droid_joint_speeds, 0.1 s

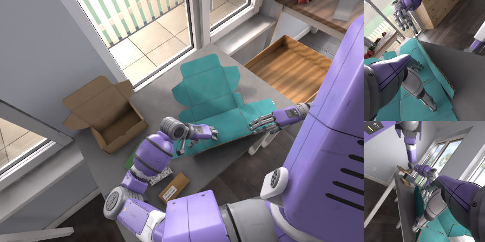R joints 26 50 -9 112 122 -68 -80, 354 -137 79, 1 63 -78, 2 78 63, 96, tips 15 -12 123, 21 104 125, 4 106 125, -13 107 122. L joints 62 48 -47 116 76 -71 -39, 401 104 19, 2 4 -100, -4 100 4, 96, tips 15 12 123, 21 -106 124, 4 -106 125, -13 -107 122. Torso joints 387. Base. Camera 129 151 795, 46 2 -89, -23 -96 -14

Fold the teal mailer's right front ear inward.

[0.37, -0.12, -0.18, -0.19, -0.09, -0.07, 0.12, 0.00, 0.000, 0.000, 0.000, 0.000, 0.000, 0.000, 0.000, 0.000, 0.000, 0.000, 0.000, 0.000, 0.00, 0.00, 0.00, -0.01, 0.01, 0.00, -0.01, 0.00, 0.000, 0.000, 0.000, 0.000, 0.000, 0.000, 0.000, 0.000, 0.000, 0.000, 0.000, 0.000, 0.000, 0.000, 0.000, 0.00]
